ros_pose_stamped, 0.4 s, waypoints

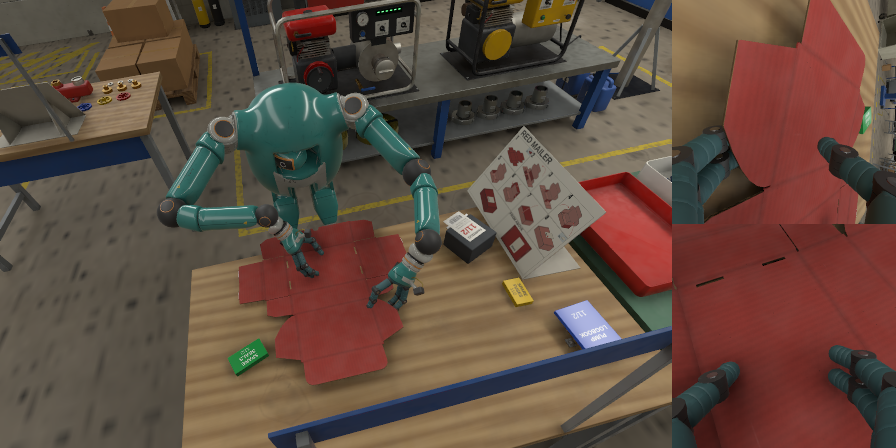R 490 -11 824, 32 52 -79, 91 -41 9, 79, tips 0 -49 145, 12 48 147, -12 48 147. L 713 144 847, 30 -67 -68, 5 -70 71, 60, tips 0 39 146, 12 -38 146, -12 -38 147. Base. Camera 1245 -23 1812, -67 8 -73, 20 98 -8
right_pose: {position: {x: 0.4902, y: -0.0106, z: 0.8237}, orientation: {x: -0.787, y: -0.527, z: -0.292, w: 0.136}}
right_gripper: {position: 0.0793}
right_thumb: {thumb_x: 0.0000, thumb_y: -0.0487, thumb_z: 0.1452}
right_index: {index_x: 0.0115, index_y: 0.0476, index_z: 0.1465}
right_middle: {middle_x: -0.0115, middle_y: 0.0479, middle_z: 0.1467}
left_pose: {position: {x: 0.7132, y: 0.1438, z: 0.8465}, orientation: {x: 0.912, y: 0.083, z: 0.132, w: 0.379}}
left_gripper: {position: 0.0598}
left_thumb: {thumb_x: 0.0000, thumb_y: 0.0390, thumb_z: 0.1456}
left_index: {index_x: 0.0115, index_y: -0.0380, index_z: 0.1463}
left_middle: {middle_x: -0.0115, middle_y: -0.0379, middle_z: 0.1468}
base: {forward: 0.0000, left: 0.0000, turn_left: 0.000}

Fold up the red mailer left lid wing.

right_pose: {position: {x: 0.4905, y: -0.0116, z: 0.8110}, orientation: {x: -0.788, y: -0.527, z: -0.290, w: 0.134}}
right_gripper: {position: 0.0804}
right_thumb: {thumb_x: 0.0000, thumb_y: -0.0495, thumb_z: 0.1453}
right_index: {index_x: 0.0115, index_y: 0.0485, index_z: 0.1465}
right_middle: {middle_x: -0.0115, middle_y: 0.0481, middle_z: 0.1468}
left_pose: {position: {x: 0.7133, y: 0.1439, z: 0.8470}, orientation: {x: 0.912, y: 0.083, z: 0.132, w: 0.379}}
left_gripper: {position: 0.0595}
left_thumb: {thumb_x: 0.0000, thumb_y: 0.0389, thumb_z: 0.1457}
left_index: {index_x: 0.0115, index_y: -0.0367, index_z: 0.1460}
left_middle: {middle_x: -0.0115, middle_y: -0.0382, middle_z: 0.1468}
